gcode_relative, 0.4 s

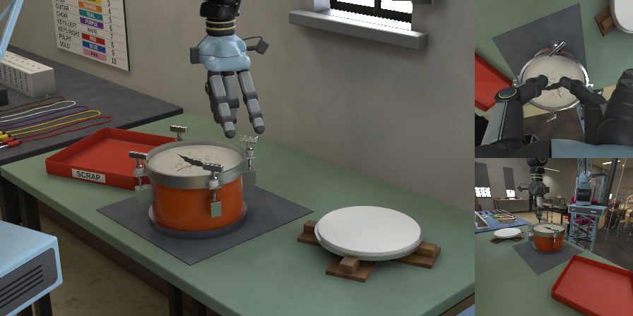R 753 -39 1022, 0 0 -100, -62 -78 0, 20, tips 0 -23 176, 30 123 158, 0 21 178, -30 123 158. Camera -557 -877 1555, 79 49 -37, 52 -86 -3

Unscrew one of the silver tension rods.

G91 G1 X31.7 Y-26.9 Z-11.5 A-0.2 B0.4 C-25.8 S20.6
